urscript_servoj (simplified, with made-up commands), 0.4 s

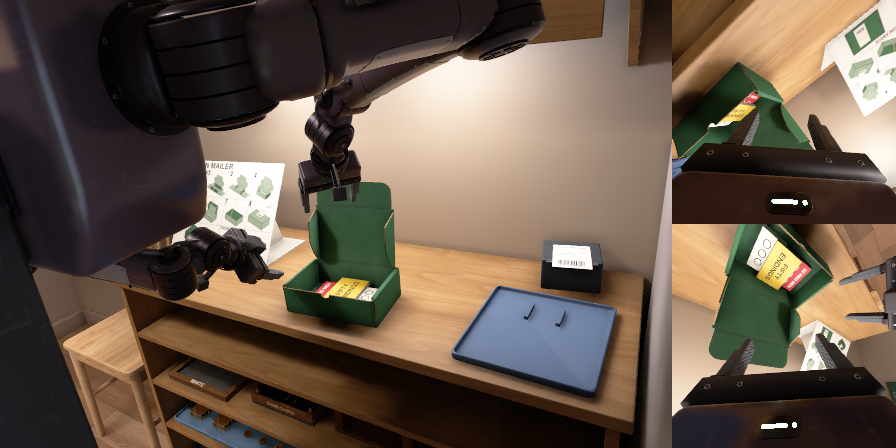R joints 97 41 -112 114 -38 -22 110, 525 -33 1071, 48 39 -78, -68 73 -6, 89. L joints 8 31 -71 107 65 -44 -27, 467 109 942, 85 7 -52, 31 72 62, 70. Torso joints 867. Base. Camera -259 -533 1368, 79 50 -35, 49 -86 -12
right: servoj([1.6863, 0.7106, -1.9534, 1.9826, -0.6553, -0.3778, 1.9209])
right: rq_move(48)
left: servoj([0.1441, 0.5449, -1.2442, 1.8690, 1.1281, -0.7766, -0.4724])
left: rq_move(92)
set_torso([0.867])
set_base([0.000, 0.000, 0.0000])

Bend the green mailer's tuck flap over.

right: servoj([1.7006, 0.7290, -1.9527, 1.7985, -0.4973, -0.0869, 1.5105])
left: servoj([0.1993, 0.5637, -1.3252, 1.7896, 1.1053, -0.6217, -0.6097])
set_base([0.000, 0.000, -0.0002])
